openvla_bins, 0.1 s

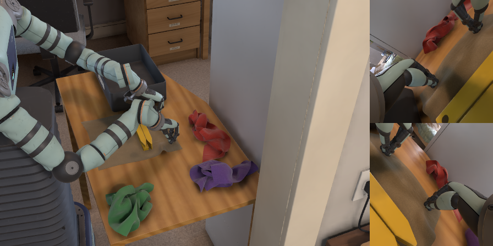R -52 59 1621, 4 76 64, 86 -35 36, 0, tips 12 41 104, 18 41 105, 4 39 105. L -106 -35 1738, 4 78 63, -98 14 -11, 0, tips 11 -40 104, 18 -42 105, 4 -39 105. Base. Camera 1877, 0 -78 -63

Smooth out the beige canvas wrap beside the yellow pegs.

128 128 128 128 128 128 0 128 128 128 128 128 128 128 128 128 128 128 128 128 128 128 0 128 128 128 128 128 128 128 128 128 128 128 128
